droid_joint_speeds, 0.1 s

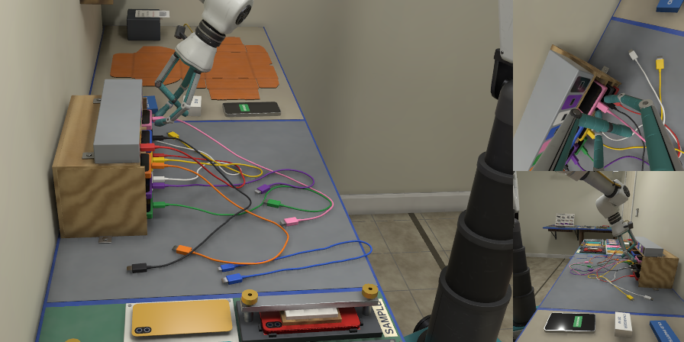R joints 74 70 -91 94 -126 53 60, 615 -447 980, 51 -18 -84, -78 31 -54, 49, tips 0 53 154, 17 10 199, -17 10 199. Torso joints 519. Base. Camera 1068 763 1596, -44 -74 -50, -87 48 5

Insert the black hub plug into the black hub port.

[0.00, 0.00, 0.00, 0.00, 0.00, 0.00, 0.00, 0.74, 0.000, 0.000, 0.000, 0.000, 0.000, 0.000, 0.000, 0.000, 0.000, 0.000, 0.000, 0.000, 0.00]
